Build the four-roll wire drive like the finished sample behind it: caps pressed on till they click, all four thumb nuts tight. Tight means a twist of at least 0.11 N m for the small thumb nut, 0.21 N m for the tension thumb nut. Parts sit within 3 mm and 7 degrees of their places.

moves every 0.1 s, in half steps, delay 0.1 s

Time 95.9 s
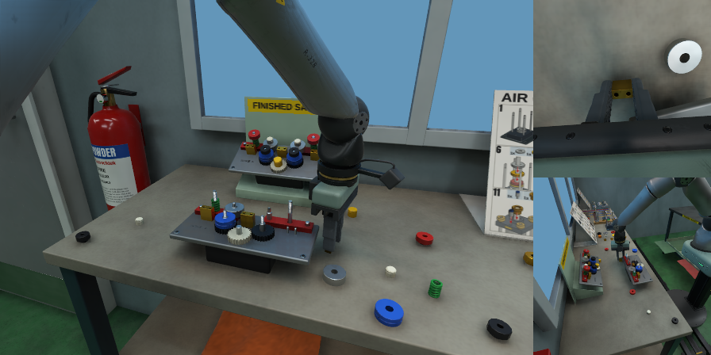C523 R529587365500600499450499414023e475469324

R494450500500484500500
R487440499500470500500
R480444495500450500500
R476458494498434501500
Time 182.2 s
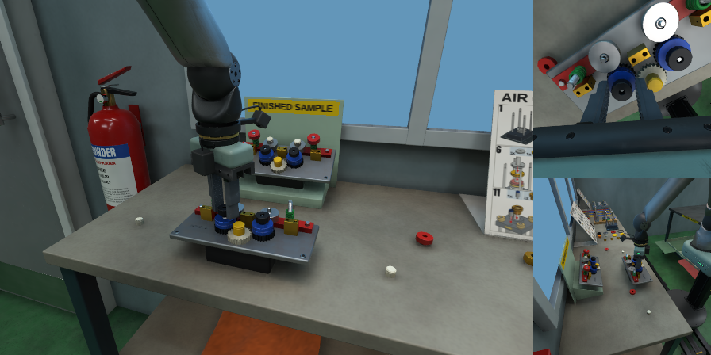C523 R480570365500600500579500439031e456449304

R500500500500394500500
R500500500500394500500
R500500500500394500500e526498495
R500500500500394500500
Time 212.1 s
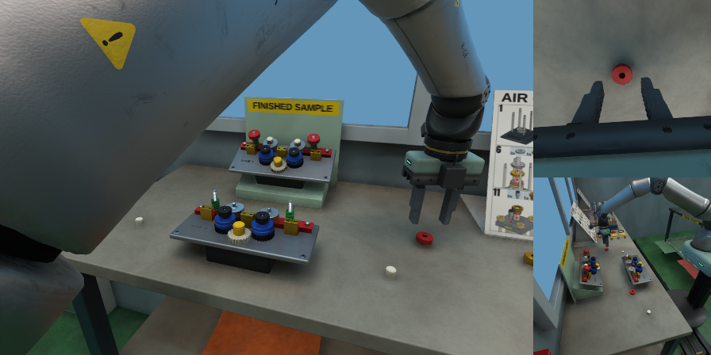C523 R574578371499600500600501496044e514481316

hold
R500500500500500500500
hold
hold
R500506500500506500500
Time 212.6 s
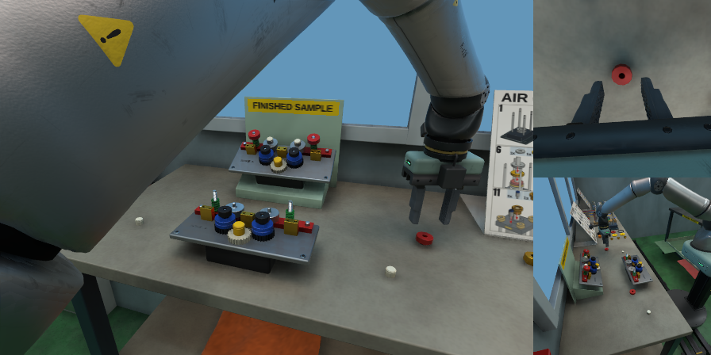C523 R574578371500600500600500496044e514481316

R500514500500512500500
R500522500500518500500
R500530500500524500500
R500534500500520500500
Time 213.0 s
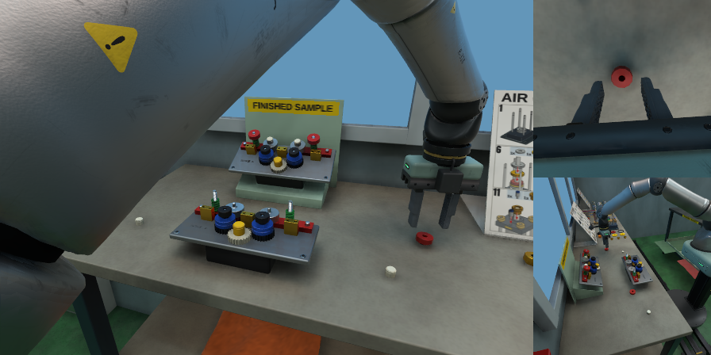C523 R574581371500600500599500488044e514482317

R500532500500512500500
R500526500
R500516500
R500506500
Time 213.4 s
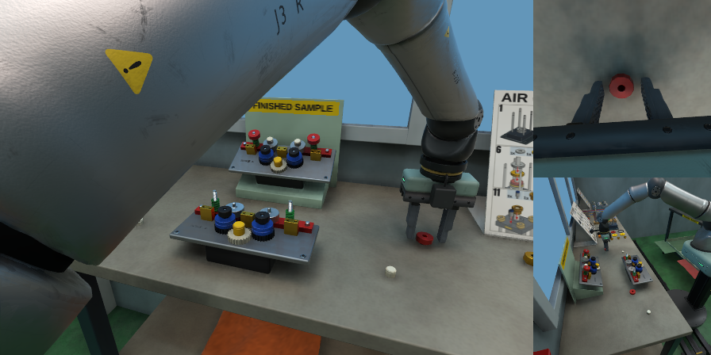C523 R574588371500600500597500477044e514486319

hold
R498500501500500500481
hold
R500500500
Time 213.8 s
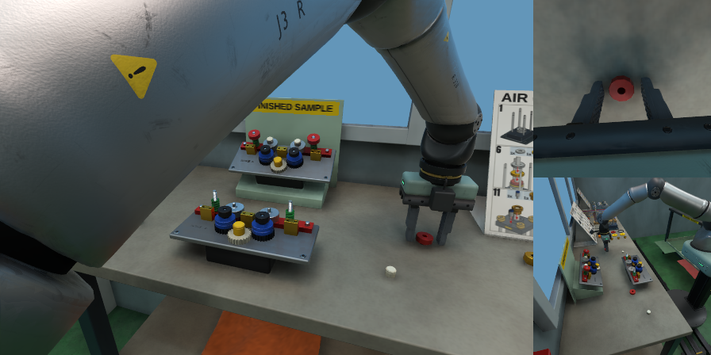C523 R574589371500600500597500477040e514486319

hold
hold
R500500500500500500497
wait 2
R494486500500496500500
R485470500500486500500
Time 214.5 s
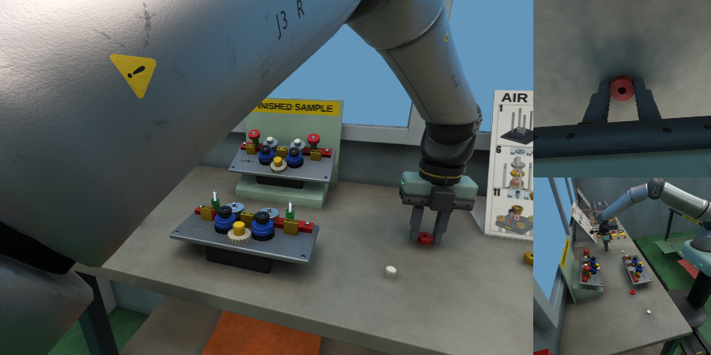C523 R574589371500600500597500477028e514486319

R462454497500466500500
R437448496498444501500
R422448495500432500500e457430478
R419454492500428500500e456434474
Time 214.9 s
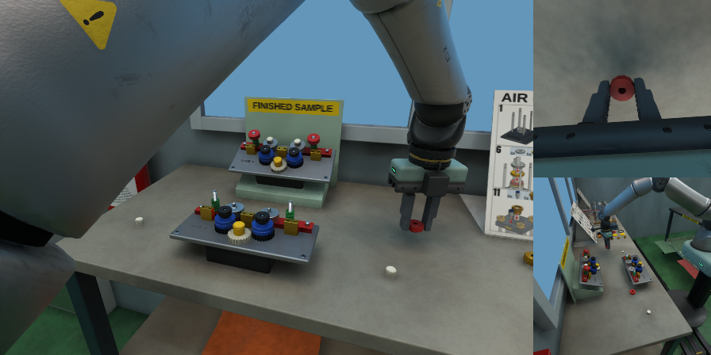C523 R566580370500600500600500503028e510476316

R417456492498426501500
R417456492498426501500
R416456495499426502500
R416456495501426502500
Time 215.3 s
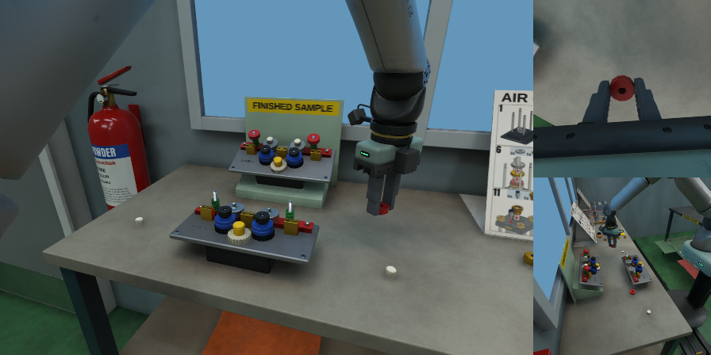C523 R548570369500600500582500557028e500462309

R418458494500426500500
R418458494500426500500
R418458494498428501500
R420458494498430501500
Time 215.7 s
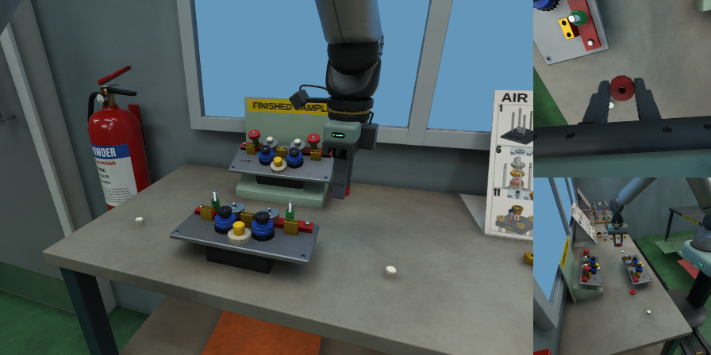C523 R529560367500600500538500593028e494452300

R429466496500438500500
R443476494500448500500
R460488496501462502500
R473496499501476502500
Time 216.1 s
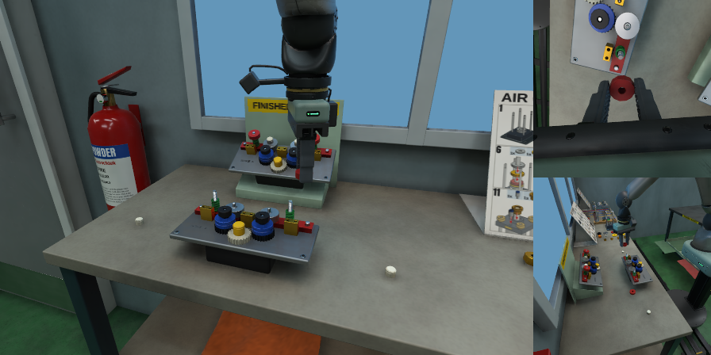C523 R513553366501600500490500600028e488446293

R485502500500488500500
R494506500500496500500
hold
R500502500
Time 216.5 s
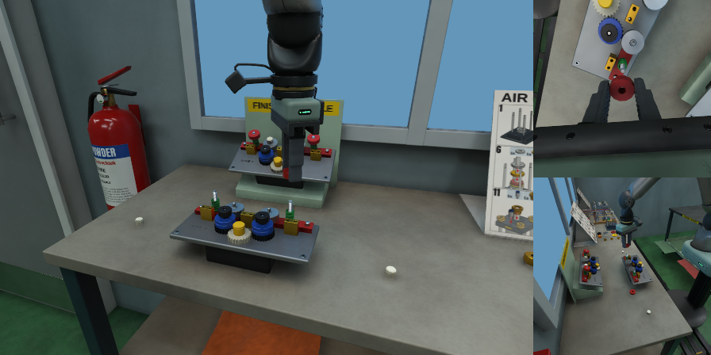C523 R509553366500600500479500598028e487445293

hold
hold
R501512502500500500490
R501526502
R500538500
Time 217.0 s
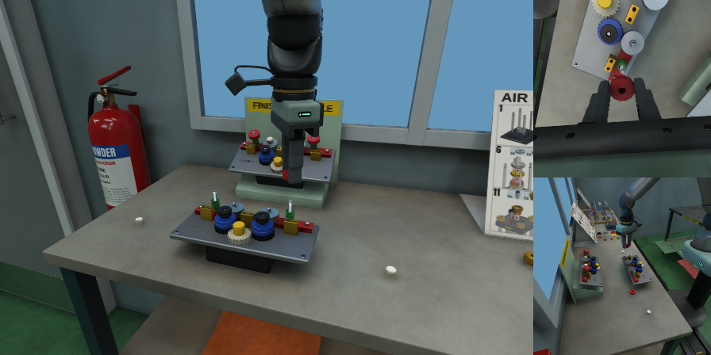C523 R509554366500600500479500598028e488445293

R498544501
R498540501
R500530500
R500522500
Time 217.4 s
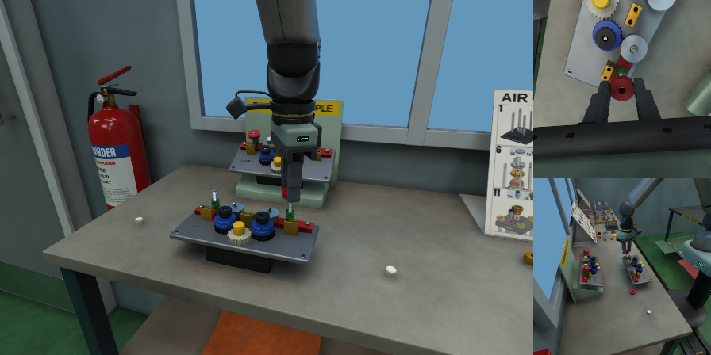C523 R509563366500600500479500598028e490448297

R500518500
hold
R500502500
hold
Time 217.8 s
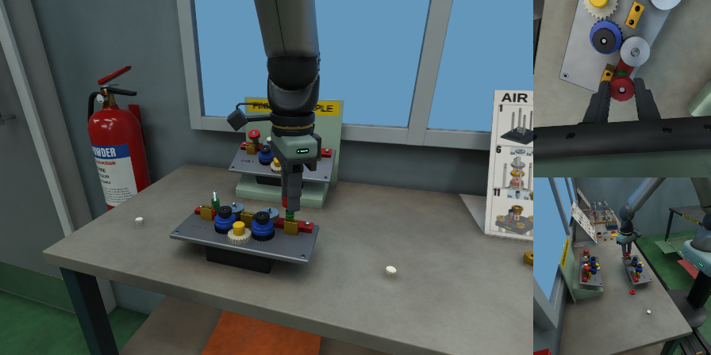C523 R509566366500600500479500598028e490449299

hold
R500502500500516500500
R500502500500538500500
R500502500500570500500
R500502500500596500500e467500515
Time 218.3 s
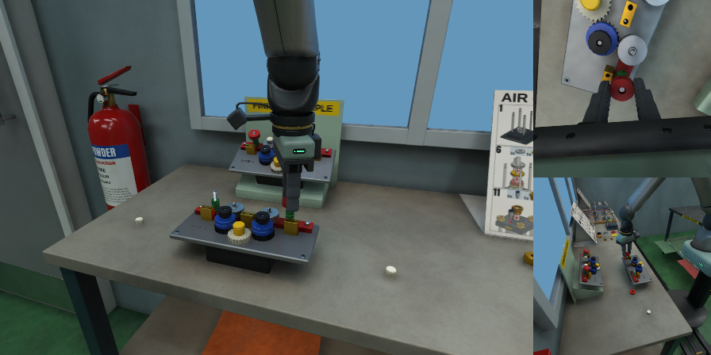C523 R509566366500600500492500600028e489449299

R500502500500606500500
R500502500498608501500
R500502500498608501500
R500502500500608500500
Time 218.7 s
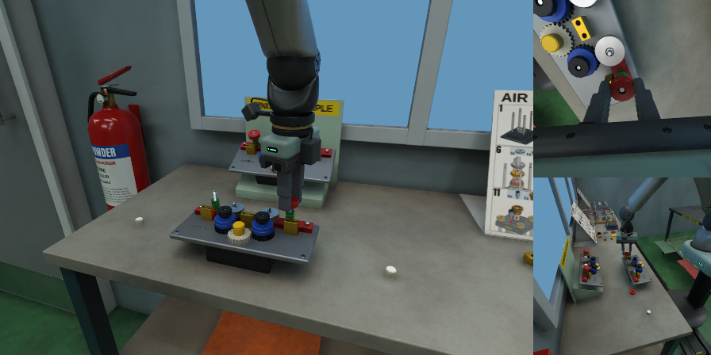C523 R509566366500600500564500577027e483449302

R500502500500608500500
R500502500498608501500
R500502500500608500500
R500502500500606500500
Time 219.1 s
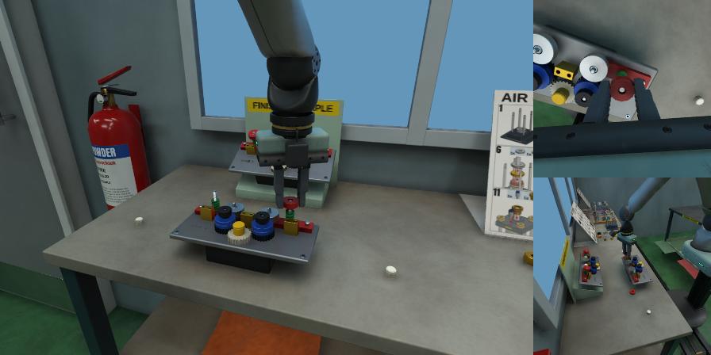C523 R509566366500600500600500505027e476450304

R500502500500606500500
R500502500500608500500e463510518
R500502500500608500500
R500502500500606500500
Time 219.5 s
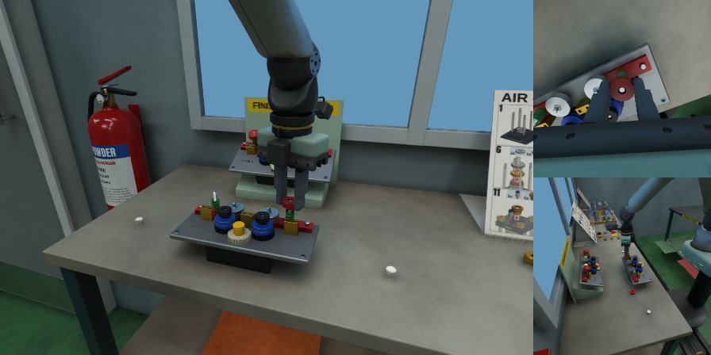C523 R509566366500600500571500430027e469451307

R500502500500606500500
R500502500500608500500
R500502500500608500500
R500502500500606500500
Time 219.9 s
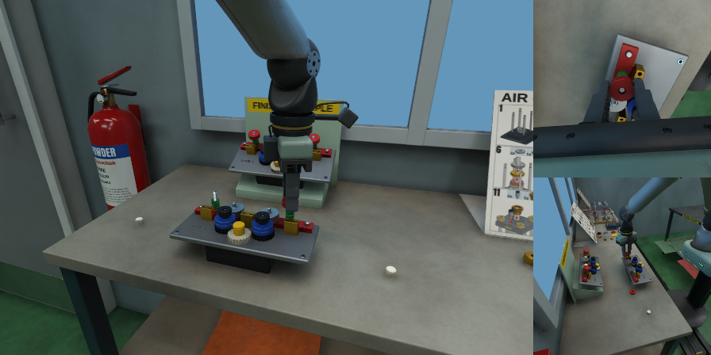C523 R509566366500600500497500400027e462454311

R500502500500606500500e464520520
R500502500500606500500
R500502500500608500500
R500502500500604500500
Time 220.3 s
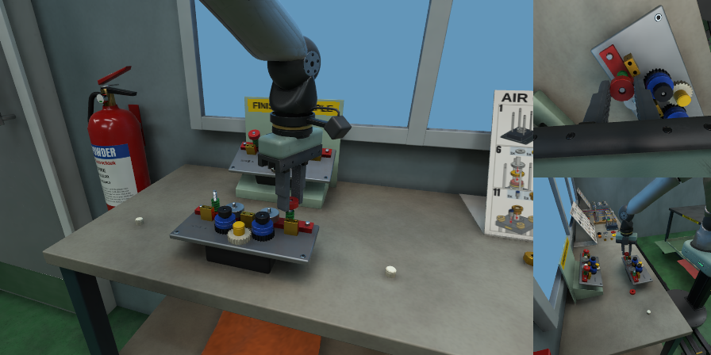C523 R509566366500600500425500434027e455458314

R500502500500578500500
R500502500500550500500
R500502500500526500500
hold
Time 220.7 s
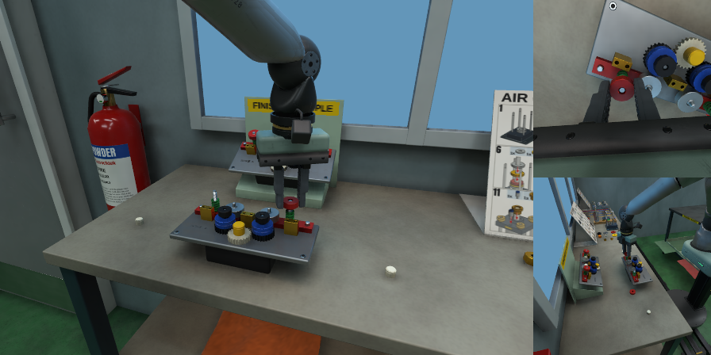C523 R509567366500600500401500489027e449461317

hold
R500502500500500500514
R500500500500494500509
R500500500500468500500
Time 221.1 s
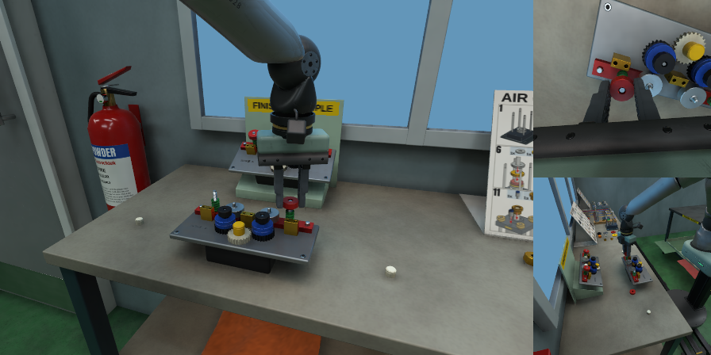C523 R509567366500600500400500493028e449461317

R500500500500438500500e514490492
R500500500500416500500
R500500500500400500500
R502500499500394500500
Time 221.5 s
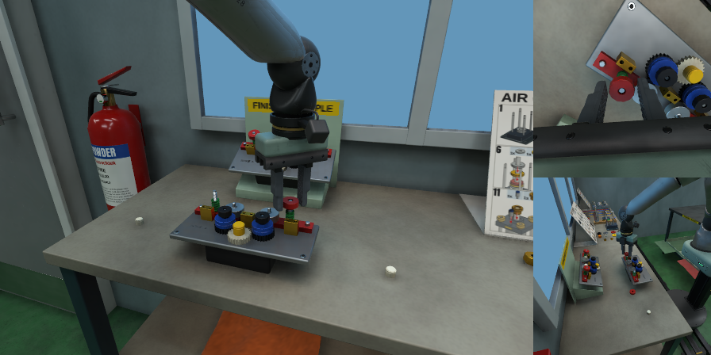C523 R509567366500600500412500452036e452459315

R500500500500394500500
R498498501500394500500
R500498500500394500500
R500500500500394500500
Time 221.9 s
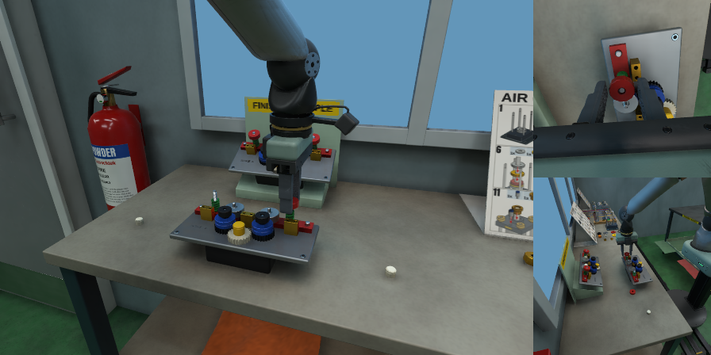C523 R509567366500600500475500403036e460455311

R500500500501394502500
R500500500501394502500e528490489
R502500499500394500500
R500500500500394500500
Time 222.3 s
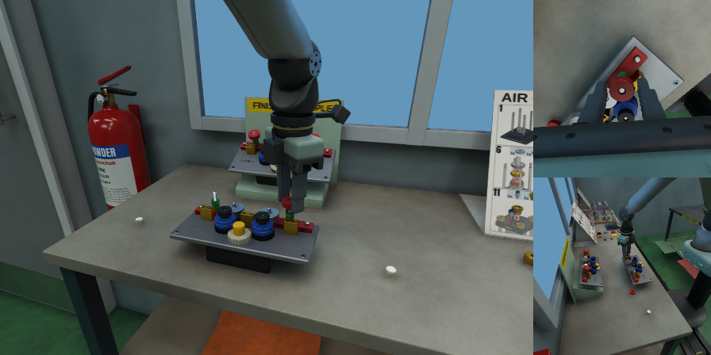C523 R509567366499600500554500416036e468452308

R500500500500394500500
R500500500500394500500
R500500500500394500500
R500500500500394500500
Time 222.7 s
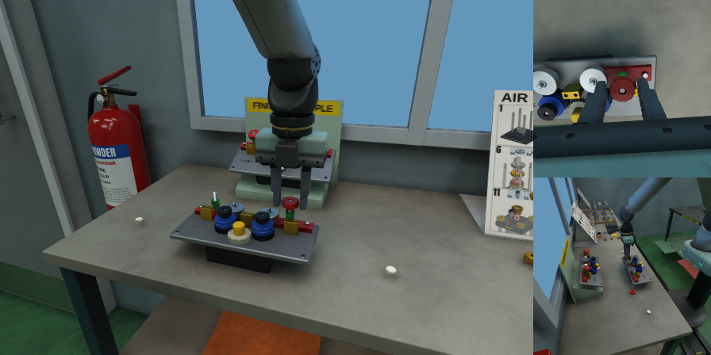C523 R509567366500600500599500483036e475450306

R500500500500394500500
R500500500500394500500
R500500500500394500500
R500500500500394500500
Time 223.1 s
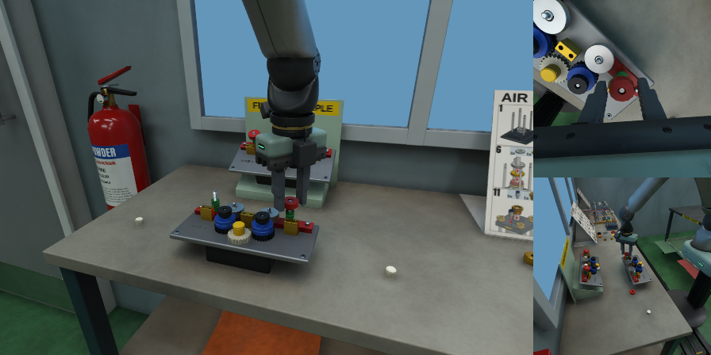C523 R509567366500600500579500561036e482450303

R500500500501394502500
R500500500501394502500e524500490
R500500500500394500500
R500500500500394500500
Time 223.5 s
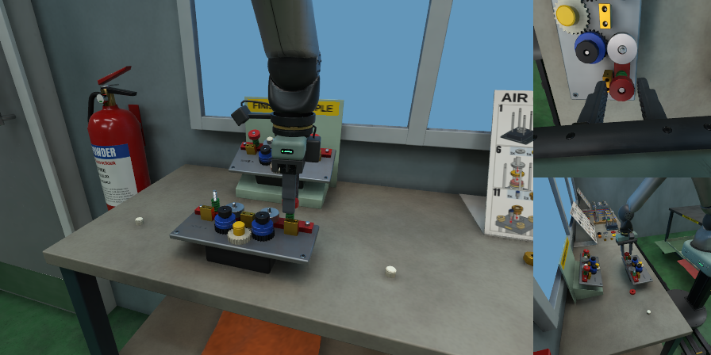C523 R509567366500600500509500600036e488450300

R502500499500396500500
R500500500502408499500
R498500501500426500500
R500500500500458500500
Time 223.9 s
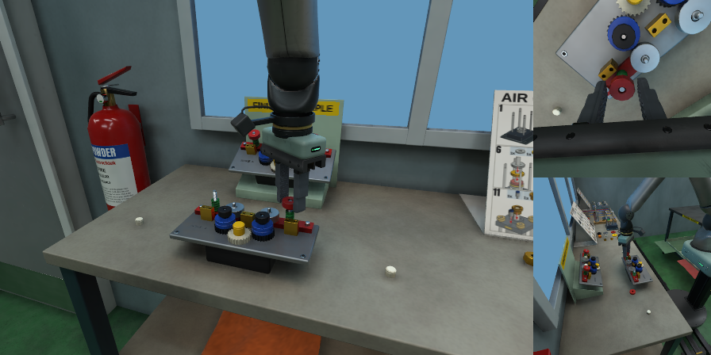C523 R509567366500600500437500578036e494450298

hold
hold
R500500500500502500483
hold
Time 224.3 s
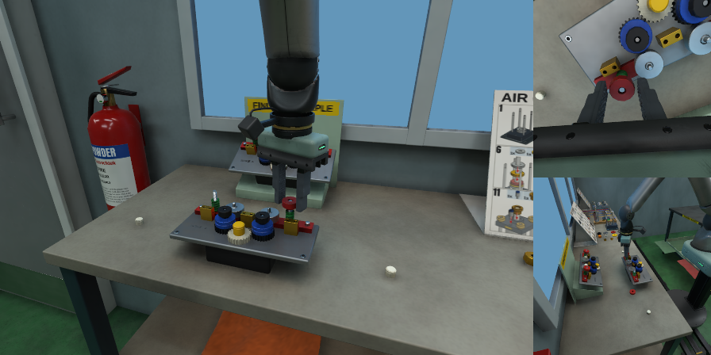C523 R509567366500600500424500565036e496450297

hold
hold
R500500500500502500491
R500500500500514500500
R500500500500530500500
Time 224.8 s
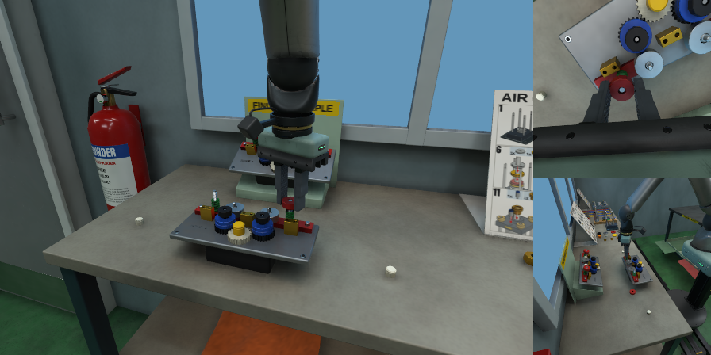C523 R509567366500600500425500567027e495450297

R500500500500562500500
R500500500500592500500
R500500500500604500500
R500500500500606500500
